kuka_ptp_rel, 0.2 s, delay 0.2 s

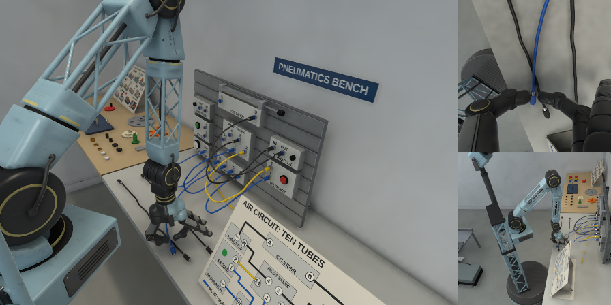R joints 13 44 -2 144 3 -10 32, 415 -105 30, 3 -5 -100, 65 -76 5, 11, tips 0 -19 158, 30 122 159, 0 16 159, -30 124 157. Torso joints 603. Base. Camera -202 -471 769, 84 25 -49, 31 -95 5

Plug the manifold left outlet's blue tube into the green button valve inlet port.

PTP_REL {A1 -0.18, A2 0.30, A3 -0.05, A4 -0.16, A5 -0.06, A6 0.00, A7 -0.16}
GRIP(11.6)
SET_index({index_x 0.0, index_y -0.7, index_z 1.4})
